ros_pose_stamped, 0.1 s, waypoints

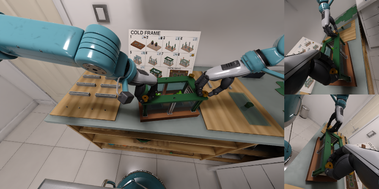R 467 -218 977, 0 -1 -100, 27 96 -1, 18, tips 15 31 124, 24 64 125, 6 64 125. L 417 18 976, -1 0 -100, -68 73 1, 17, tips 16 -30 124, 24 -61 125, 6 -64 125. Base. Head 6 49. Camera 191 8 1254, 66 7 -75, 10 -100 0
right_pose: {position: {x: 0.4671, y: -0.2180, z: 0.9766}, orientation: {x: -0.135, y: -0.991, z: 0.005, w: 0.002}}
right_gripper: {position: 0.0178}
right_thumb: {thumb_x: 0.0149, thumb_y: 0.0310, thumb_z: 0.1237}
right_index: {index_x: 0.0243, index_y: 0.0636, index_z: 0.1249}
right_middle: {middle_x: 0.0065, middle_y: 0.0641, middle_z: 0.1247}
left_pose: {position: {x: 0.4169, y: 0.0177, z: 0.9762}, orientation: {x: 0.366, y: -0.931, z: -0.002, w: 0.003}}
left_gripper: {position: 0.0172}
left_thumb: {thumb_x: 0.0163, thumb_y: -0.0304, thumb_z: 0.1239}
left_index: {index_x: 0.0238, index_y: -0.0614, index_z: 0.1246}
left_middle: {middle_x: 0.0065, middle_y: -0.0637, middle_z: 0.1249}
base: {forward: 0.0000, left: 0.0000, turn_left: 0.000}
head: {pan: 0.100, tilt: 0.851}

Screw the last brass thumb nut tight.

right_pose: {position: {x: 0.4656, y: -0.2174, z: 0.9769}, orientation: {x: -0.405, y: -0.914, z: 0.000, w: 0.001}}
right_gripper: {position: 0.0023}
right_thumb: {thumb_x: 0.0169, thumb_y: 0.0430, thumb_z: 0.1207}
right_index: {index_x: 0.0231, index_y: 0.0578, index_z: 0.1238}
right_middle: {middle_x: 0.0055, middle_y: 0.0571, middle_z: 0.1227}
left_pose: {position: {x: 0.4176, y: 0.0181, z: 0.9769}, orientation: {x: 0.093, y: -0.996, z: 0.002, w: 0.002}}
left_gripper: {position: 0.0024}
left_thumb: {thumb_x: 0.0153, thumb_y: -0.0414, thumb_z: 0.1209}
left_index: {index_x: 0.0233, index_y: -0.0571, index_z: 0.1229}
left_middle: {middle_x: 0.0055, middle_y: -0.0566, middle_z: 0.1228}
base: {forward: 0.0000, left: -0.0001, turn_left: 0.000}
head: {pan: 0.102, tilt: 0.848}
